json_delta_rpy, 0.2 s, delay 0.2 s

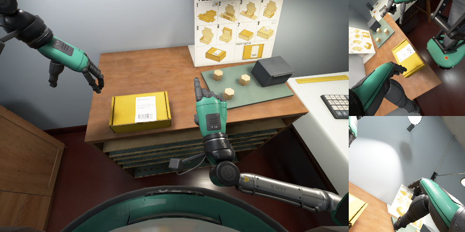R 381 -68 1003, 86 9 -50, 50 6 86, 71, tips 15 -12 123, 15 104 124, 6 44 74, -10 40 66, -22 39 60. L 412 291 1025, -5 33 -94, -15 93 34, 96, tips 15 12 123, 21 -104 125, 4 -106 125, -12 -107 122, -28 -102 103. Base. Head 0 54. Camera 96 0 1358, 53 0 -85, 0 -100 0

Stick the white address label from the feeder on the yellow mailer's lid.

{"done": true}
